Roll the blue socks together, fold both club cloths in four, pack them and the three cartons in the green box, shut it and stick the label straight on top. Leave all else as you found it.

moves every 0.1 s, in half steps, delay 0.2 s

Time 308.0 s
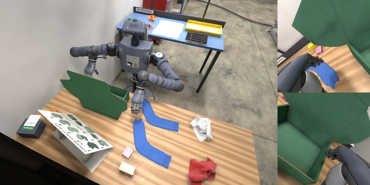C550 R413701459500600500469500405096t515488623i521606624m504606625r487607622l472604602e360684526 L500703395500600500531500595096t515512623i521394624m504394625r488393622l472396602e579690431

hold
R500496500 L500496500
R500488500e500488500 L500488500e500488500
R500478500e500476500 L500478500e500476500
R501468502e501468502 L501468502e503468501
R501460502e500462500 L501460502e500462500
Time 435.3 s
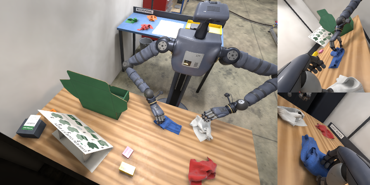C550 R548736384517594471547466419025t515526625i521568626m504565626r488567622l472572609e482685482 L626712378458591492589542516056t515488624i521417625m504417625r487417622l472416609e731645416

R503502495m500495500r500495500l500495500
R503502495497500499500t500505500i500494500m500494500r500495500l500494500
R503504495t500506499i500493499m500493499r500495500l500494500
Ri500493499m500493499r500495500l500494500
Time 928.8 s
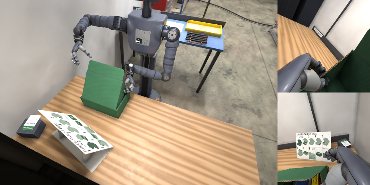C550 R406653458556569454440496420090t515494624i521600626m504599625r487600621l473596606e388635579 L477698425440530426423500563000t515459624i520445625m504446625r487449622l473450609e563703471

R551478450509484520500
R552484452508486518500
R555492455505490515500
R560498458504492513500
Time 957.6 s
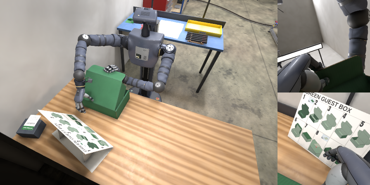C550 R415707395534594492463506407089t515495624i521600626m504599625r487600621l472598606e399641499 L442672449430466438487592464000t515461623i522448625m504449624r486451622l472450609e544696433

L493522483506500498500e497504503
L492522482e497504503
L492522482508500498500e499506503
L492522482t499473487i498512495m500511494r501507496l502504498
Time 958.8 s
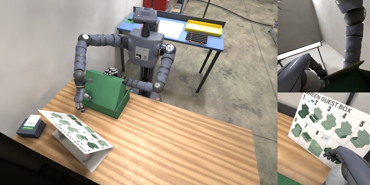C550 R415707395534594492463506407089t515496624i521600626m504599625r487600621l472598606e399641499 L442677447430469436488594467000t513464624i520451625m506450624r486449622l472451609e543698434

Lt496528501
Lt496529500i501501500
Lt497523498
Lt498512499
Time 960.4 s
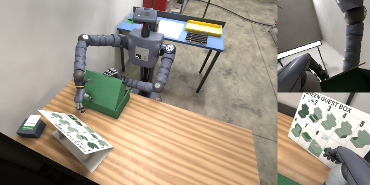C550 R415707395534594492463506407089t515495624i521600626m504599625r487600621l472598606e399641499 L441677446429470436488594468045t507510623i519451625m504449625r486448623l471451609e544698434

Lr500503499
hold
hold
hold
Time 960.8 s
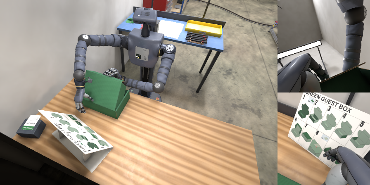C550 R414707395534594492463506407089t515495624i521600626m504599625r487600621l472598606e399641499 L441677446429470436488594468053t506518620i519451625m504449625r486448623l471451609e544698434

L498506492508498499500
Rt497493499 L498504492512498498500
L498504494515496495500
L498504494521494493500
L498504494523494493500r501504498l501500500
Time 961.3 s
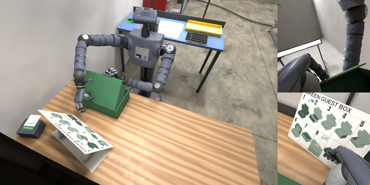C550 R414707395534594492463506407089t515495625i521600626m504599625r487600621l472598606e399641499 L441677446430473434489596473053t506518620i519451625m504449625r485447623l471451609e543700435

L498506492523494493500r502505498l499500500
Rt497492498 L498506492523492493500e492510509
L498506492523492493500r502507497e490508509
R501516504 L498508494521492493500
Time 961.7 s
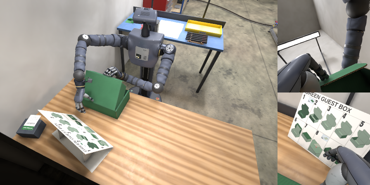C550 R414707395534594492463506407089t515496625i521600626m504599625r487600621l472598606e399641499 L441677446432487428495599487053t506518620i519451625m504448625r486446623l471451609e542702437

R501516504499500503500 L498508494520492491500m500501500
Rt497491497 L498508494522492491500m500499500
R503516503 L498508492522492491500m500498501
Rt496491497 L498508492522492491500m500501500r500502500
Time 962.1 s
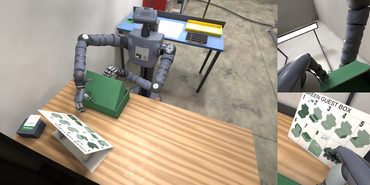C550 R414707395534594491462505407089t516496625i521600626m504599625r487600621l472598606e399640499 L441678447436501423501600501052t506518620i519451625m504449625r486447623l471451609e540705439

R501516504498498501500 L498508492522492491500
Rt497490497 L498510494520494491500e485506511
L498512494520494489500r500502499e486504509
R503516503499500503500 L498512494522492489500e485506511
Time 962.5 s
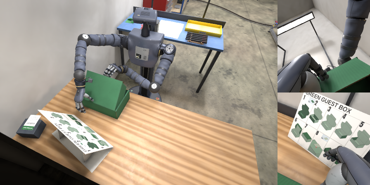C550 R415707395534594491463504407089t515495625i521600626m504599625r487600621l472598606e399640499 L441678447441516421506599515052t506518620i519451625m504450625r486447623l471451609e536707442

R502516506t496490497 L498512494522492489500
L498512494520494489500m500499500
R502518506499500503500 L499516496520494489500
Rt496489496 L499520498517494493500
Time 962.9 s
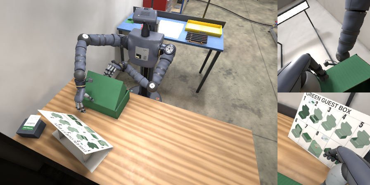C550 R415707395534594490463503407089t515495625i521600626m504599625r487600621l472598606e399640500 L441680448447530421512595528052t506518620i519451625m504451624r486448622l471451609e533708444

R502518506 L500522500511496494500r499499501
R502518506498500501500t496488496 L499520498507496496500
L501518496508498498500
Lr499498502
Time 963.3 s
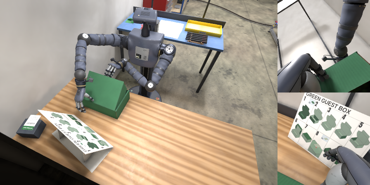C550 R415707396533594489463503407089t515495624i521600626m504599625r487600621l472598606e399639500 L442683449452541422516591538051t506518620i519451625m504451623r486450621l471451609e529710448

hold
L498508492r499497502
Rt496488496 Lm500499501r499496502
hold
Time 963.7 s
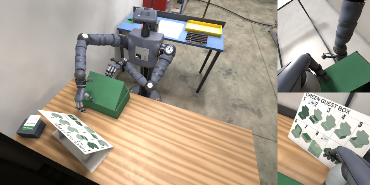C550 R415707396533594489463502407089t515495625i521600626m504599625r487600621l472598606e399639500 L442684450453543423516590540051t506518620i519451625m504451623r486451621l471451609e529711449

R502518506499498503500 L498510494
L499514496r499496502
R502520506499500503500t496488496 L499518498
R502520508497500503500t496487496 L500522500m500501500
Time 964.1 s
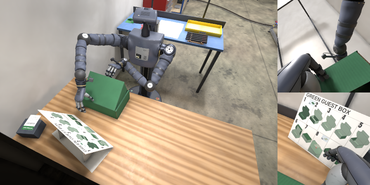C550 R415707396533594488463501407089t515495624i521600626m504599625r487600621l472598606e398639501 L443685450453543423516590540052t506518620i519451625m504451624r486451621l471451609e529711449

L500524500r499495502
R502522508499500503500 L500524500
R502522508499500503500t497488496 L500524500m500498501e506504498
R502524508499500503500e504490501 L500524500i501501499e506504498
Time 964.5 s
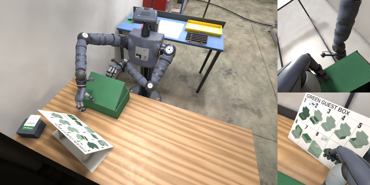C550 R415707396532594486463499407089t515495624i521600626m504599625r487600621l472598606e398638501 L443688452453543423516590540051t506518620i519451625m504452624r486450621l471451609e530713450

R502524508499500503500t497488496 L499524498e508514506
R504524505497500503500t497488497 L499524498e511522513
Rt497489497 L499524498m500499500e513524515
R502524506t497490497 L499522498i500499501r498495502e513522513
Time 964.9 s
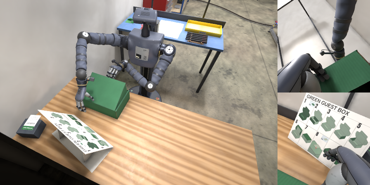C550 R415707397531594485463498407088t515496624i521600626m504599625r487600621l472598606e399637502 L444692454453543423516590540051t506518620i520452624m504451624r486450621l471451609e531716451

L499520496e509514510
R501524504499500503500t497490498 L499514496m500499501r500499501
Rt497491498 L498510494
Lr500500501
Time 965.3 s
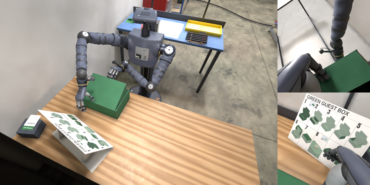C550 R415707397531594484463497407088t515497624i521600626m504599625r487600621l472598606e399636502 L444695455453543423516590540051t506518620i520452625m504451624r486450621l471451609e533719454

Rt497489497 Li500498500
R501524504498500501500 Lm500498501r499498501
Rt498489497
hold
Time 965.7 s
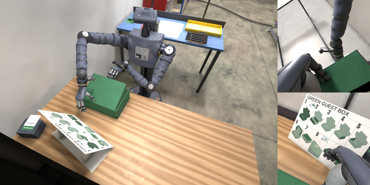C550 R415707397531594484463497407087t515497624i521600626m504599625r487600621l472598606e399636502 L444695455453543423516590540050t506518620i520452624m505452623r487452621l471451609e533719454

Rt498490497
R501524502 L498508494i500499501
Rt498490498 L498512494
R501524502 L499518496
R501524502499500503500 L499522496e511520513
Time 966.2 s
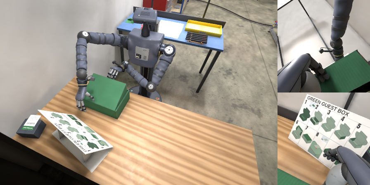C550 R415707397532594484463497407088t515497623i521600626m504599625r487600621l472598606e399636502 L444696455453543423516590540051t506518620i520452624m505452623r487451621l471451609e533719454

L499524496e512526519
R501524504 L499524496e512522517
R501524504497502503500 L499524496
L498524494
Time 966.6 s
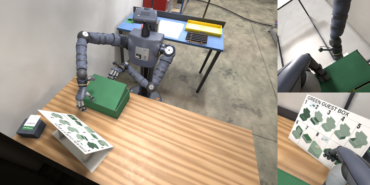C550 R415707397531594484463496407088t515497624i521600626m504599625r487600621l472598606e399636502 L445699456453543423516590540050t506518620i520453624m505452623r486451621l471451609e535724457

L498524494
R501526502499500503500 L498522494
Rt499490498 L498522494
Rt499491498 L498522494e511514513
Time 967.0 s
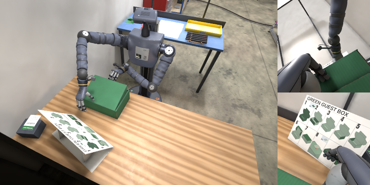C550 R416707397531594482463495407087t515497624i521600626m504599625r487600621l472598606e399635502 L445704456453543423516590540050t506518620i520453624m505452623r486451621l471451609e537725459

R501526502 L498520492e512518517
L498516492e509516516
Le505510509
hold
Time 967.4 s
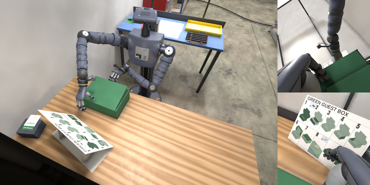C550 R416707398530594482463495407087t515498624i521600626m504599625r487600621l472598606e399635503 L445707457453543423516590540050t506518620i520453624m505452623r487451621l471451609e539729462

hold
hold
Rt499491498 L499504496
L501504504
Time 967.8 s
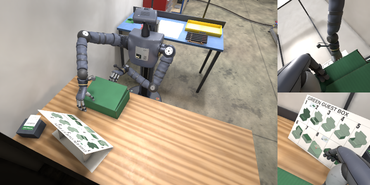C550 R416707398530594482463495407087t515498624i521600626m504599625r487600621l472598606e399635503 L445707457453543423516590540050t506518620i520453624m505453623r487451621l471451609e539729462

L504500513
L509494520
Rt499493499 L507484517502502499500
Rt499494499 L502474506504504499500
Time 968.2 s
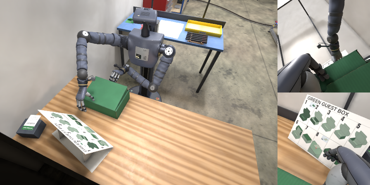C550 R416707397531594483463495407088t515496623i521600626m504599625r487600621l472598606e399635503 L446707459453543423516590541052t506518620i520451625m505450624r486449622l471451609e539730463

L500470500506504500500
Rt499494499 L501470497e491490492
L497472490504502501500e490486489
Rt499495500 L495474485506504498500
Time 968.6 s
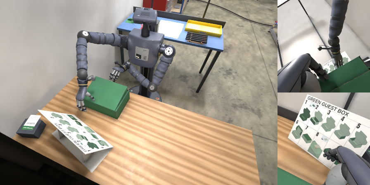C550 R416707398531594483463495407087t516497624i521600626m504599625r487600621l472598606e399635503 L447701461451546425517589543052t506518620i520451625m505450625r486449622l471451609e537729463

L494476481506504498500
Rt499495499 L493480477506502500500e491480480
L489492474506502500500e493470466
L489502472506502498500e498468463
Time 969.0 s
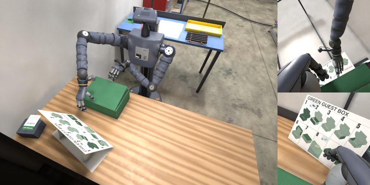C550 R416707398531594483463495407086t515498625i521600626m504599625r487600621l472598606e399635503 L446695457450549429519587547052t506518620i520451625m505450625r486449622l471451609e535726460

L491514478504502499500e502474468
L495522485e507488481
Rt498495500 L498522492e509500495
L499518496502500499500e507504502
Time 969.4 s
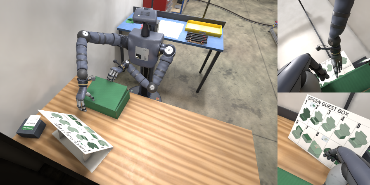C550 R416707398531594483463495407087t516498624i521600626m504599625r487600621l472598606e399635503 L444698453449551431520585548052t506518620i520451625m505450625r486449622l471451609e536721453

L499514498
L500512500
Rt499494499 L500514500
R501522502t499494499 L500516500
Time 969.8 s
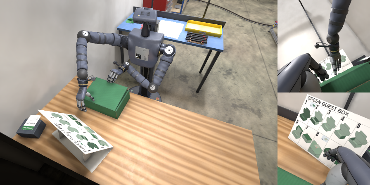C550 R416708398531594483463495407086t515498625i521600626m504599625r487600621l472598606e399635502 L444701453449552431520585549052t506518620i520451625m505450625r486449622l471451609e537721454

Rt499493499 L500518500
Rt498493498 L501518502
R501524502t498492498 L500518500
Rt498491498 L500518500e509514510
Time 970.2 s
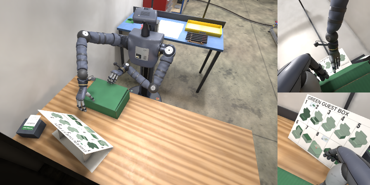C550 R416708398530594483463495407086t515498625i521600626m504599625r487600621l472598606e399635502 L444705453450552431520585549052t506518620i520451625m505450625r486449622l471451609e538723455

Rt498491498 L500518500e509514510
Rt498492498 L499518498
R498516501t497496498 L499516498
L499516498
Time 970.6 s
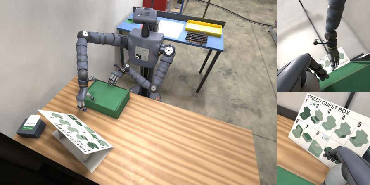C550 R416709398530594483463495407093t516492624i521600626m504599625r487600621l472598606e399635502 L444708453450552431520585549052t506518620i520451625m505450625r486449622l471451609e539725456

Rt497498499 L500514500
Rt496499500 L500512500
Rt496500500
Rt496501500
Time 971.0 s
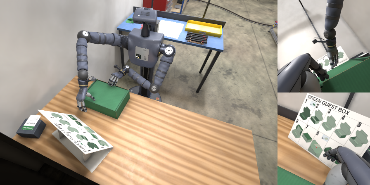C550 R416709398530594483463495407094t516491624i521600626m504599625r487600621l472598606e399635502 L444711453450552431520585549052t506518620i520451625m505450625r486449622l471451609e541726457

hold
Rt495501500
R498518501t495502500
hold
Rt495503500 L497502497
Rt495503500 L495504497
hold
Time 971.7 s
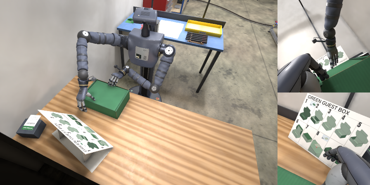C550 R416709398531594483463495407092t516492624i521600626m504599625r487600621l472598606e399635502 L444712453449552431520585549052t506518620i520451625m505450625r486449622l471451609e541726457

Rt494504501
hold
Rt494505501
R496516501 L499500498
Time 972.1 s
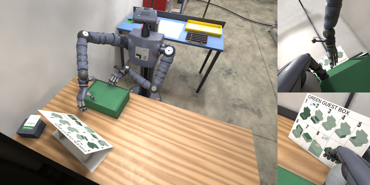C550 R416709398531594483463495407092t516493624i521600626m504599625r487600621l472598606e399635502 L444712453449552431520585549052t506518620i520451625m505450625r486449622l471451609e541726457

R496510501497500503500 L499494498
R497502503 L499488498
R499492504495500504500t494504500 L498482501
R500482506 L500480500
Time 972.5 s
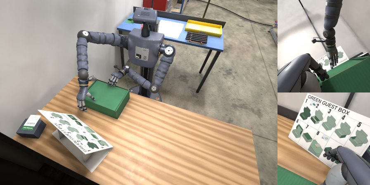C550 R416709398530594483463495407090t515494625i521600626m504599625r487600621l472598606e399634503 L444711453449552431520585549052t506518620i520451625m505450625r486449622l471451609e540726457

R502474506494498502500t499501500 L501478502
R502474506494500502500t504498500 L501478502
R501480504496500501500t505497500 L501482502
R503488503 L500490500
